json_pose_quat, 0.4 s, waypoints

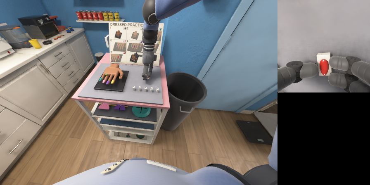R 637 -38 29, -14 1 -99, 96 -25 -14, 16, tips 0 -20 159, 15 18 159, -15 19 159. Camera 134 -1 430, 67 2 -74, 3 -100 0
{"arm": {"position": [0.637, -0.038, 0.029], "rotation": [0.048, -0.790, -0.609, 0.053], "gripper": 0.016, "thumb": [0.000, -0.020, 0.159], "index": [0.015, 0.018, 0.159], "middle": [-0.015, 0.019, 0.159]}}

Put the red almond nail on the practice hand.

{"arm": {"position": [0.637, -0.038, 0.031], "rotation": [0.047, -0.789, -0.611, 0.051], "gripper": 0.018}}
